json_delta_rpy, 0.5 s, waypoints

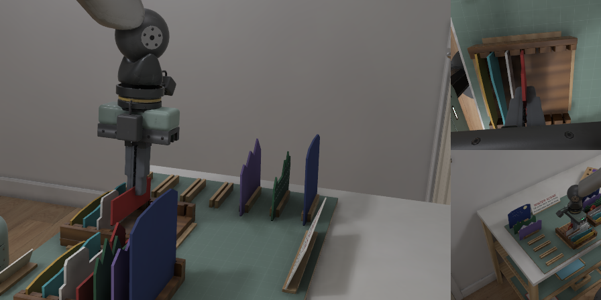R 331 224 78, 0 -7 -100, 100 0 0, 2. Base. Camera 694 -639 413, -25 93 -28, 96 27 5

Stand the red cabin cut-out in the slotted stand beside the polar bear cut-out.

{"arm": {"position": {"x": -0.4, "y": 0.7, "z": -11.4}, "rotation": {"roll": 1.0, "pitch": 0.0, "yaw": 0.0}, "grip": 0.00}, "base": {"forward": 0.0, "left": 0.1, "turn_left": 0.0}}
